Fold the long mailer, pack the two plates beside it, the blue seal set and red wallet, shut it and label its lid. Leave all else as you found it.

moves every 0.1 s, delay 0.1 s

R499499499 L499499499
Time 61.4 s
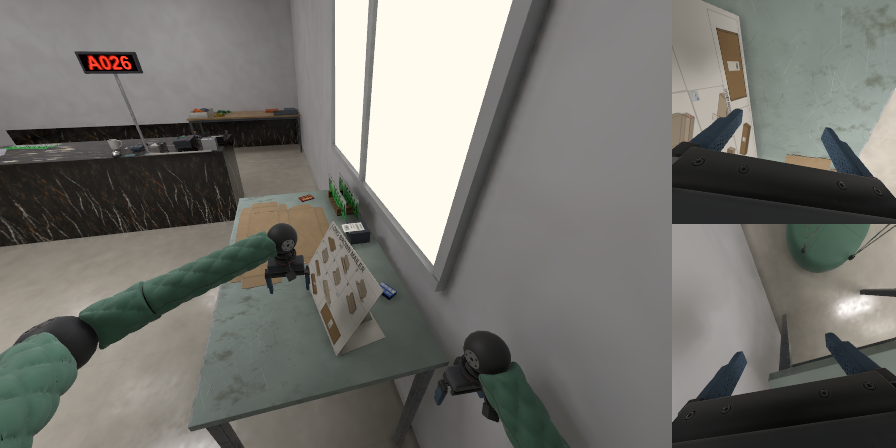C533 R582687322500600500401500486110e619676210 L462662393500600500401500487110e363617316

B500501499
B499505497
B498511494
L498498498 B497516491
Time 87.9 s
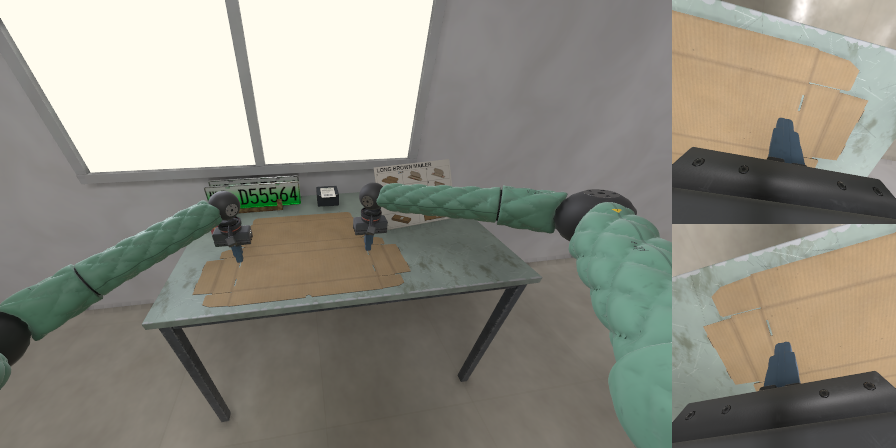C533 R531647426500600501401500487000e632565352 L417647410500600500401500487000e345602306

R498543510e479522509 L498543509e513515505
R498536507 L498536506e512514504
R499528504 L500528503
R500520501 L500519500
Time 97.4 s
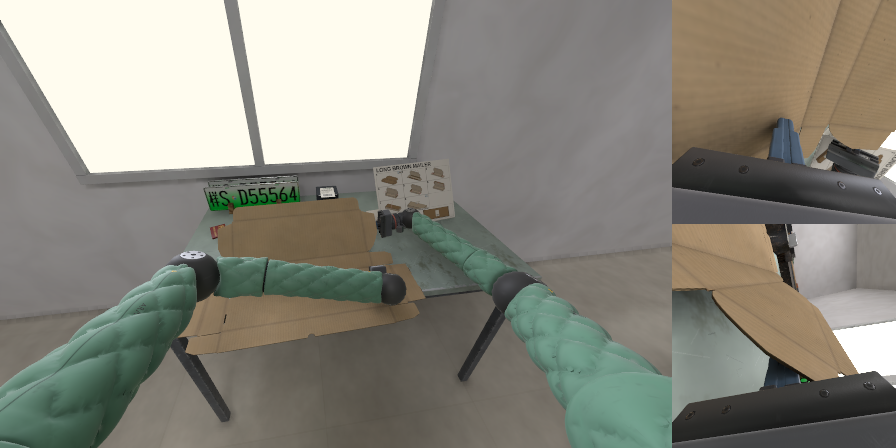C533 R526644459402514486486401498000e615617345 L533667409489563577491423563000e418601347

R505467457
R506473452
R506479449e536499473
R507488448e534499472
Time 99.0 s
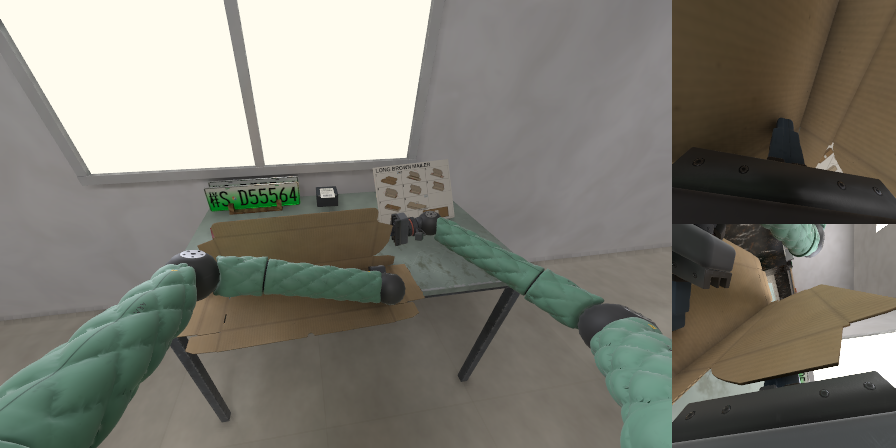C533 R530628428402514486486401498000e645617325 L532667410489563577491423563000e417601348

R491515553e446503540
R492524549e443503538
R494529545e441502536
R504530538e447500530
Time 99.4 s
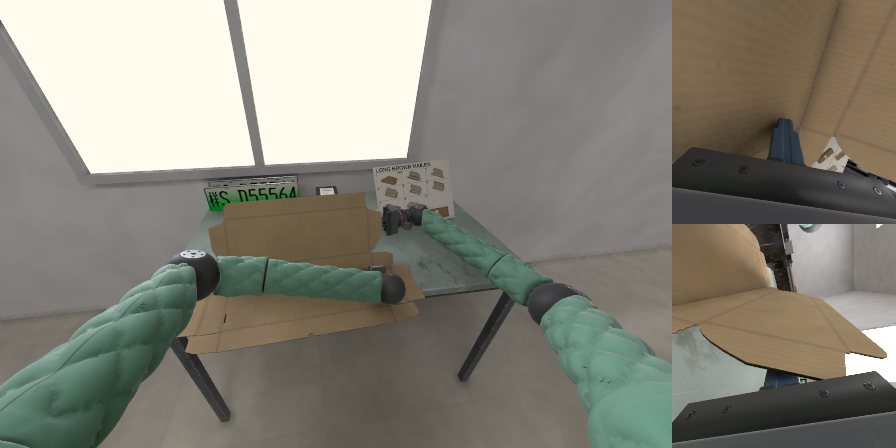C533 R528635450402514485487401498000e626617339 L532667410489563577491423563000e418601348

R517528530e454497526
R535519521e469492520
R546510513e480489515
R551505504501501498500e495490507
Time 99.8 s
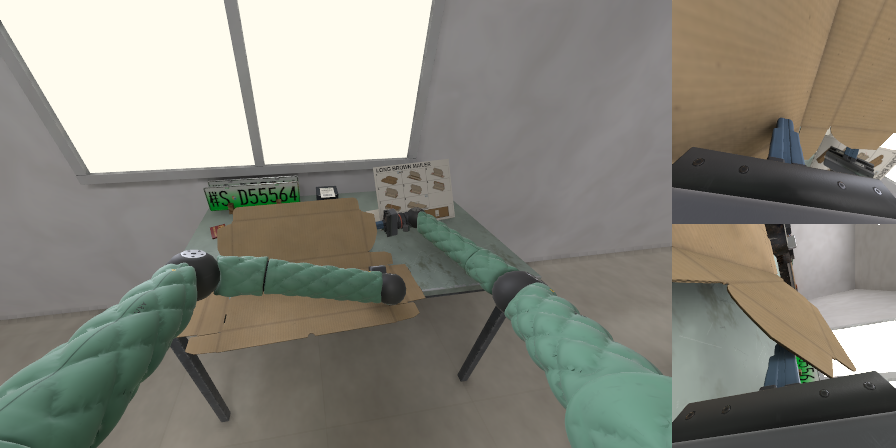C533 R535647463402514486487401498000e612616347 L533667409489563576491423563000e418601347

R546506494503502497500e509496498
R533505481506503493500
R517503470509504490500
R508501460511505488500 L499502499494500499500
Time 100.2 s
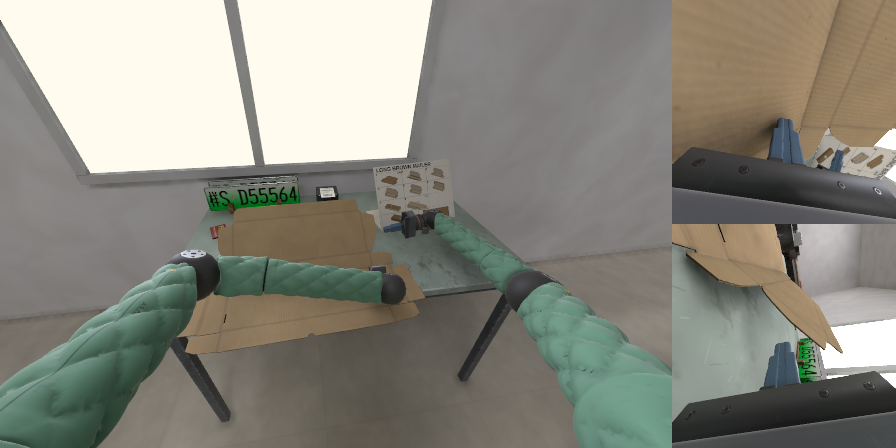C533 R553650461402519489482402495000e622615343 L533667409489563577491423563000e418601347

R505501454512506487500e556497458 L499497497487500498500
R504501449513507487500e556492455 L499494495482500497500
R503499448513506487500e550486458 L500492492481500497500
R504500446513506486500e545482460 L500492490481500497500
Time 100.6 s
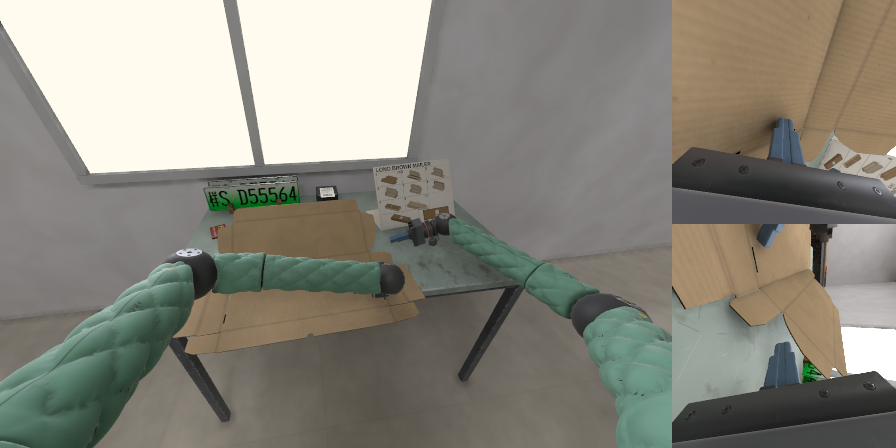C533 R555651444407537501464409481000e647613323 L532667408490574566490433574000e416600347

R505500447513506486500e540478462 L500496489482500497500
R505500448512506487500e537475463 L500499489481500497500
R505501449512506487500 L501500488481500497500
R505501449512506486500 L501500489481500497500
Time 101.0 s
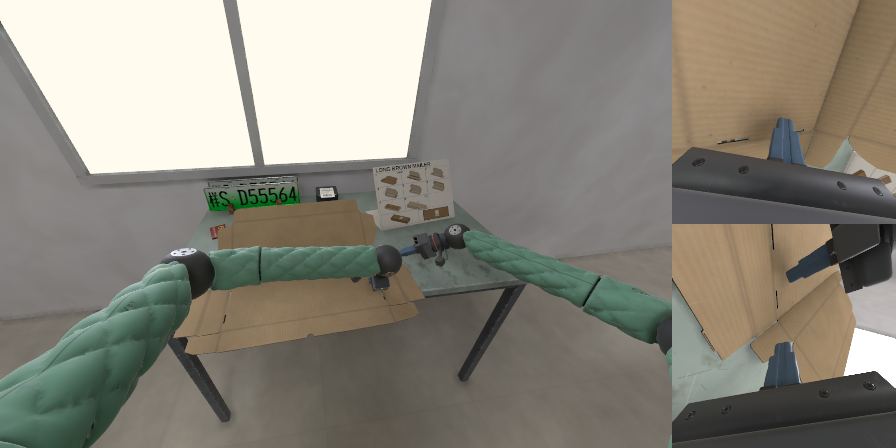C533 R557652423417552518445422470000e667602305 L532665405494589544488455589000e414600347

R506501449513506486500 L501500488482500497500
R505500451512506487500 L501499489483500497500
R505500453511505488500 L501499489483500498500
R504499455511505488500 L500501490485500498500
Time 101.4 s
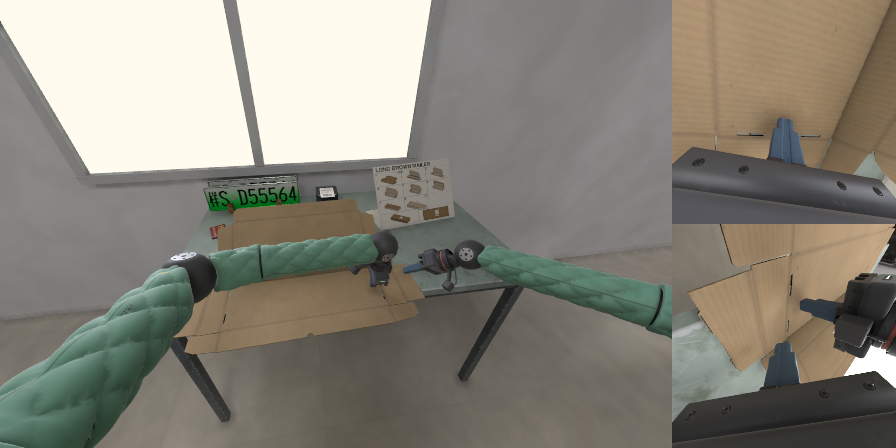C533 R560652402430563535428440464000e679588290 L533665401498598520486480597000e415602347

R505500458510505489500 L500504492489500498500e510506499
R504499458510505489500 L500506494491500498500
R501500461510505489500 L500508496495500499500
R497503463510505488500 L499512497498500500500
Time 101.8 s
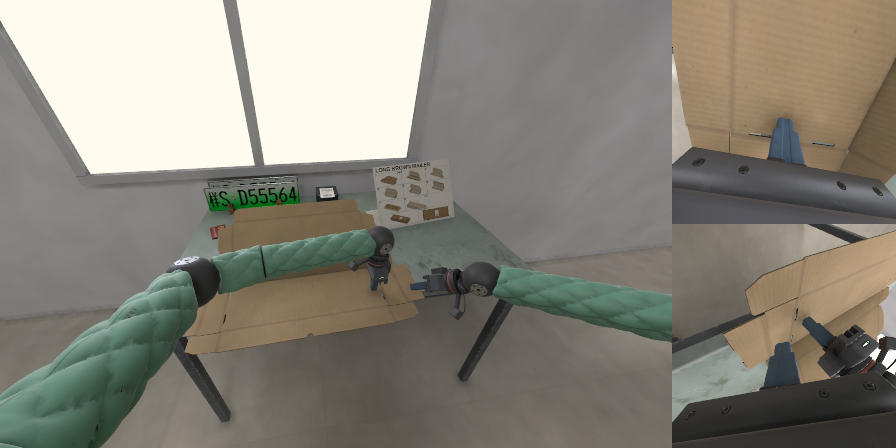C533 R562653385444567549417458462000e685580279 L533668398500600502486498599000e417605346

R492506465510506488500 L499511498
R484510468510508489500 L499510499
R474515471511511489500
R465518475511513490500e476565520
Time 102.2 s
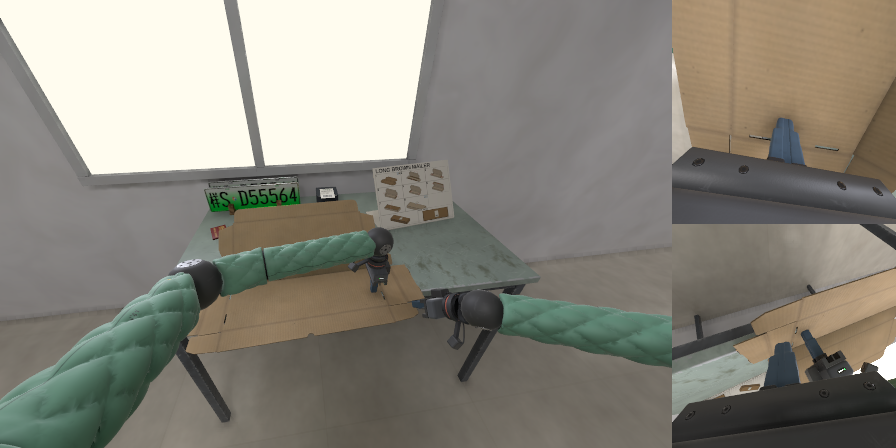C533 R559656371460567563409478465000e686584277 L534669399500600500486500599000e418606347

R460520479511513490500e466576525
R457520481510513490500
R464517483508511492500
R480508490505507495500
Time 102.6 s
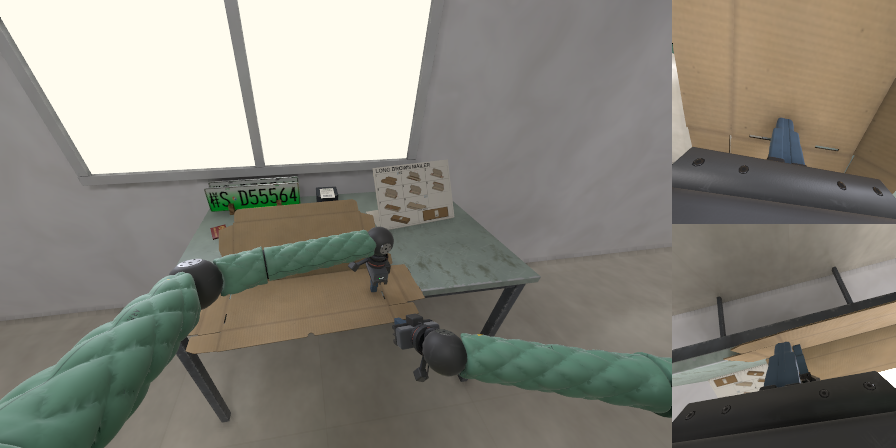C533 R544664362482560578402495480000e673613286 L534669399500600500486500599000e418606347

hold
hold
hold
hold
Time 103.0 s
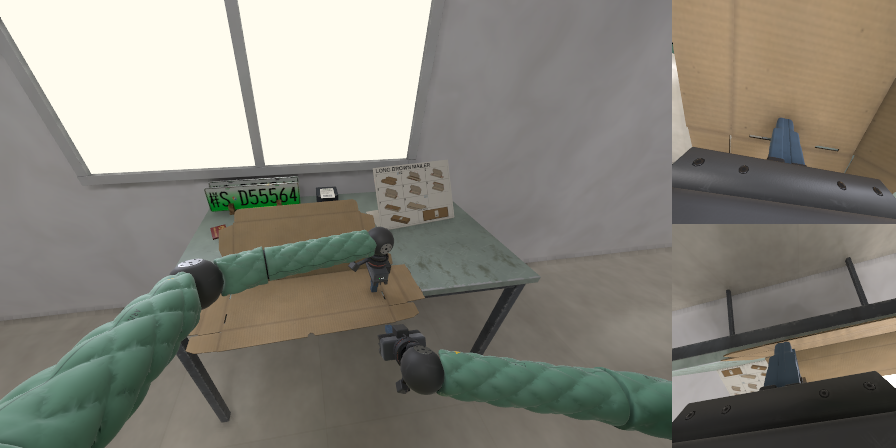C533 R540666360489557581401500486000e667624287 L534669399500600500486500599000e419606347

hold
R499499500
hold
R499499500
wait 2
R501516501500497500500
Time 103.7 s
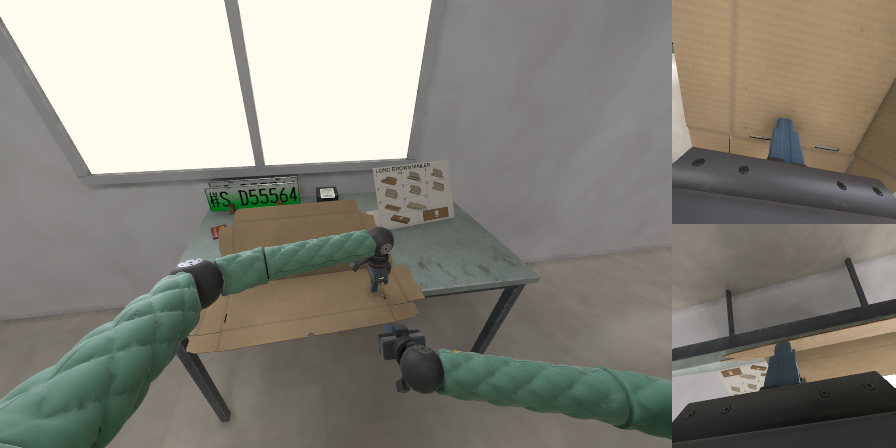C533 R540666360489557581401500486000e667624287 L534669399500600500486500599000e419606347

R503531505500496500500
R502523513500497500500
R498504519e497498510
R496485515
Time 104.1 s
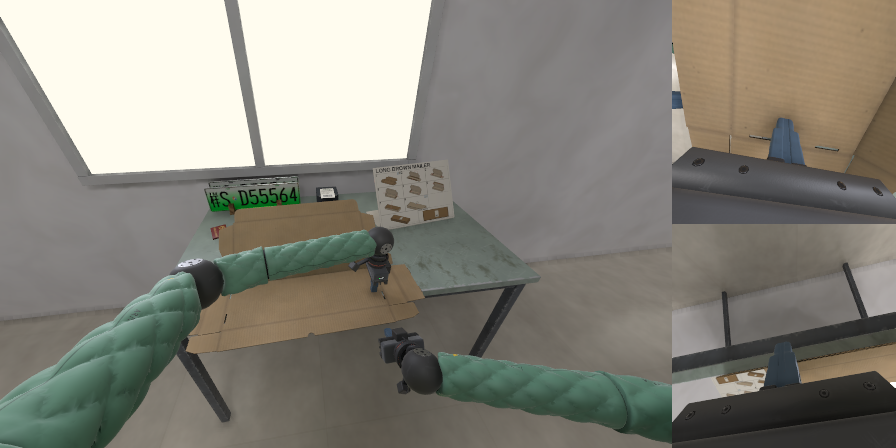C533 R540675364486557581402500483000e667624286 L534669399500600500486500599000e419606347

R497476508
R498472506
R498471510
R496471515
